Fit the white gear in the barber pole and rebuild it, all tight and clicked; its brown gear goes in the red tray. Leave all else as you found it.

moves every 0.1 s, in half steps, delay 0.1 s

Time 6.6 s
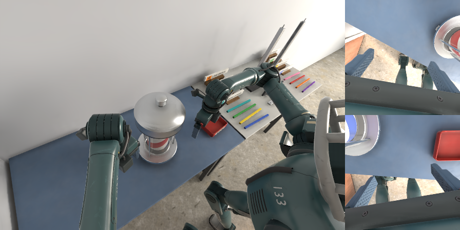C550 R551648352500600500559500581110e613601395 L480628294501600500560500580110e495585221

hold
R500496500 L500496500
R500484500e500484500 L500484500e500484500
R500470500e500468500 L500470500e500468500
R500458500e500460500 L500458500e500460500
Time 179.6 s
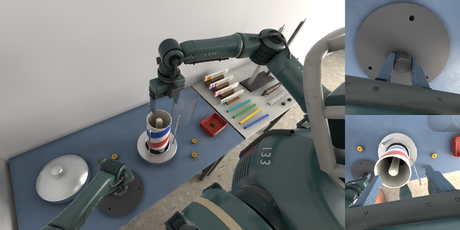C550 R512620357500600500582500557087e587561374 L473688296500600500582500557031e457597232

R549526585
R549528585e556514530
R548530583e551512525
R548530583
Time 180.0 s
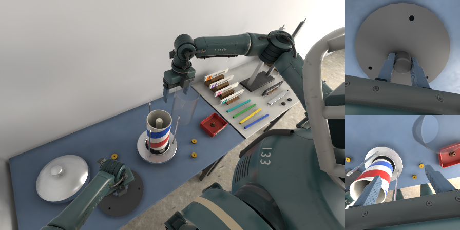C550 R522625374500600500582500557087e596563380 L473688296500600500582500557031e457597232

R548532583
R547534579
R544534574
R532530558
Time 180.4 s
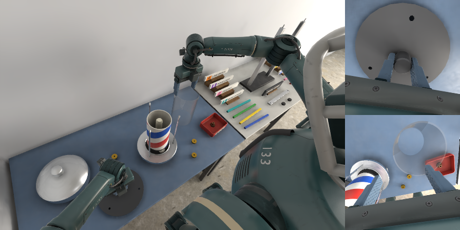C550 R534633394500600500582500557087e608569385 L473688296500600500582500557031e457597232

R521526538
R510514516
R503504505
R500500500
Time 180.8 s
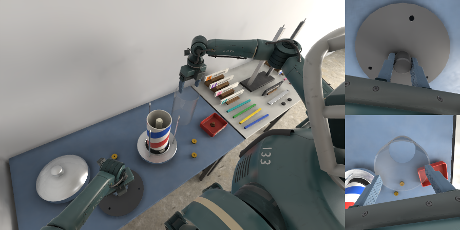C550 R538637401500600500582500557087e610571386 L473688296500600500582500557031e457597232

hold
R500502500
R498518500
R496532501
R498532500
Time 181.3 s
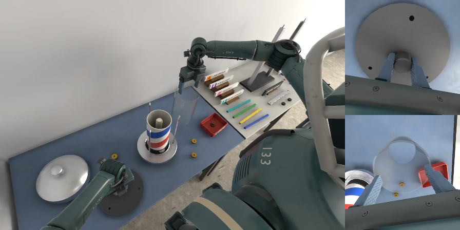C550 R537641401500600500582500557087e610573386 L473688296500600500582500557031e457597232

R500522500500500500519
R500512500
R500504500500498500500
R500500500
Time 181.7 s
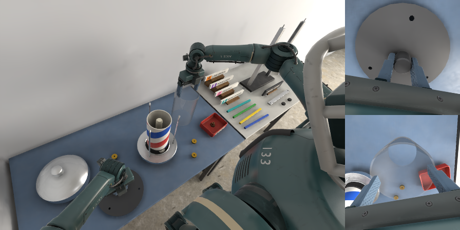C550 R537644401500600500582500558098e609575386 L473688296500600500582500557031e457597232

R500500500500502500500
hold
hold
hold
R500500500
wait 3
R500476500
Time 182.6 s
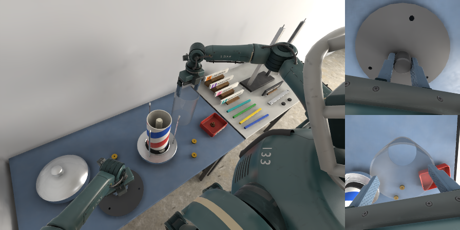C550 R537644401500600500582500557099e609575386 L473688296500600500582500557031e457597232

R500448500
R498416499e507454494
R499402494
R495394487
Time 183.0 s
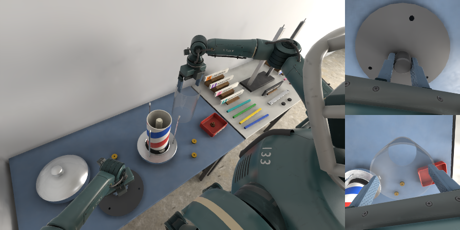C550 R537631401500600500582500557099e610566385 L473688296500600500582500557031e457597232

R492394481
R486396475
R480400468
R476406460
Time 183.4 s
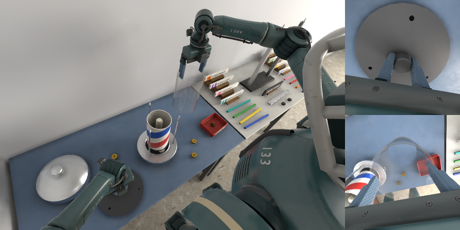C550 R535608396501600500582499557100e607557381 L473688296500600500582500557031e457597232

R474410453
R471414445
R465420438e465454465
R462426433
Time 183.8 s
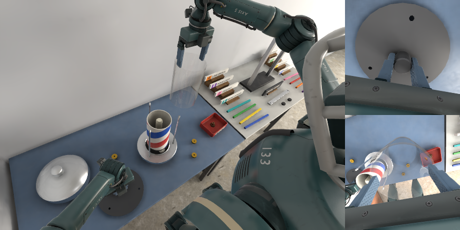C550 R528589385501600500582499557100e600547375 L473688296500600500582500557031e457597232

R461432429
R458438426
R455442424
R455446420
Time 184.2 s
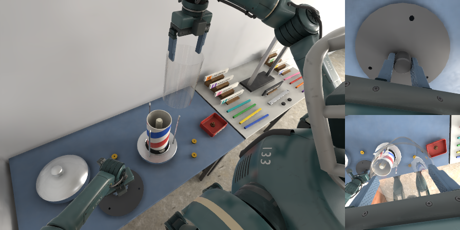C550 R519574370501600500582499557100e589540365 L473688296500600500582500557031e457597232

R454452418
R455466420
R455486424
R469524446
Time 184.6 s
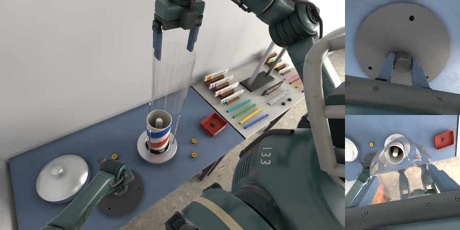C550 R509565352501600500582499557100e578537352 L473688296500600500582500557031e457597232

R483560471e498514511
R494588491
R498600500
R499604502
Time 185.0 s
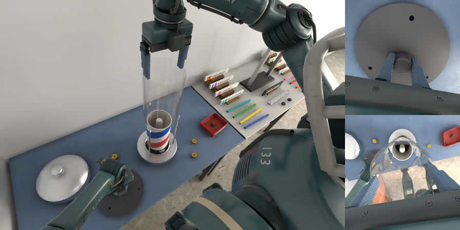C550 R505580346500600500582500557100e578542357 L473688296500600500582500557031e457597232

R500604502
R500602502
R500602502
R500602500e498538517
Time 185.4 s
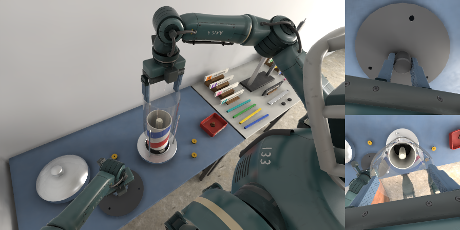C550 R505604346500600500582500557100e578552364 L473688296500600500582500557031e457597232

R500596500
R500576500
R500554500
R500526500
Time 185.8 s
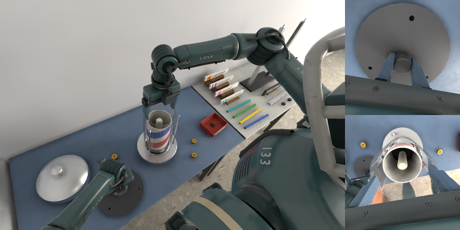C550 R505623346500600500582500557100e577559366 L473688296500600500582500557031e457597232

hold
R500498500
hold
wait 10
R500504500
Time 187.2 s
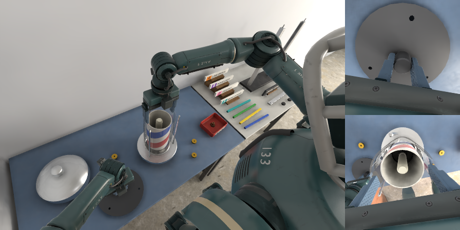C550 R505625346500600500582500557100e577560366 L473688296500600500582500557031e457597232

R500510500
R500512500
R500510500
R500510500
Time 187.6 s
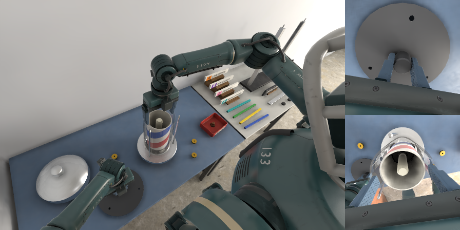C550 R505628346500600500582500557100e576561367 L473688296500600500582500557031e457597232

R500510500
hold
hold
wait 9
R500500500500500500490 L500476500
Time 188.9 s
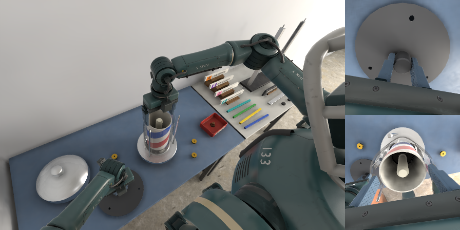C550 R505629346500600500582500557100e576562367 L473688296500600500582500557031e457597232

R500500500500500500490 L500446500
R500498500500500500490 L500416502
L500396502
L500388502
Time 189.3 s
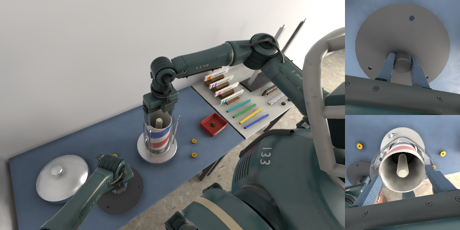C550 R505629346501600500582499557087e576562367 L473675296500600500582500557031e457591227

R500496500 L500390502
R502472500 L497392507
R502448501 L497392513
R514446515 L496394526
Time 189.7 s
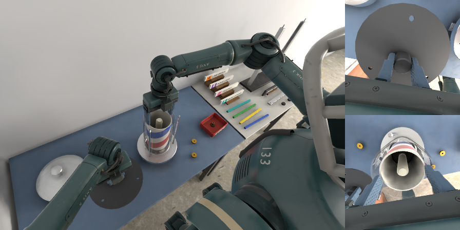C550 R505625346500600500582500557087e577559366 L472651297500600500582500557031e457585224

R528458532500500500460 L490398537e490472535
R546484555500500500460 L486408555500500498500
R562510572500500500460 L482420570
R576526570500500500463 L477440586
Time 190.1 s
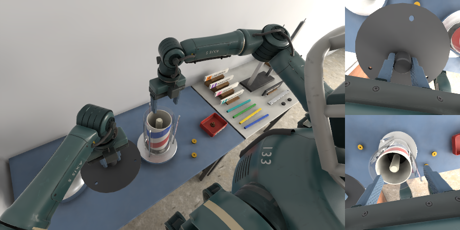C550 R513618355500600500582500557072e588557374 L470629307500600500582500557031e455580236

R583532556e584506542 L477458596
R591534530e586504535 L486468600e503482598
R596536508e585506529 L503470600e509476599
R594542488e575508523 L536470590502502501500
